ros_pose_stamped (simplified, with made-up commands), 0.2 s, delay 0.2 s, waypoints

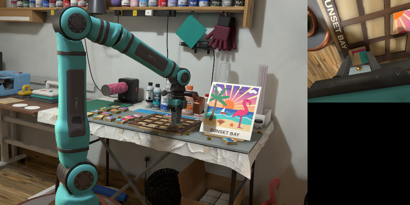R 544 -35 61, 0 0 -100, 91 42 0, 47. Camera -438 -1140 440, 59 78 -19, 80 -60 5
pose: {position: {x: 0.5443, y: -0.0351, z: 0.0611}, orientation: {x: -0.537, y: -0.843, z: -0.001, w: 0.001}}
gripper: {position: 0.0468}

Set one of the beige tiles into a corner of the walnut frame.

pose: {position: {x: 0.5447, y: -0.0358, z: 0.0499}, orientation: {x: -0.534, y: -0.845, z: -0.001, w: 0.000}}
gripper: {position: 0.0378}
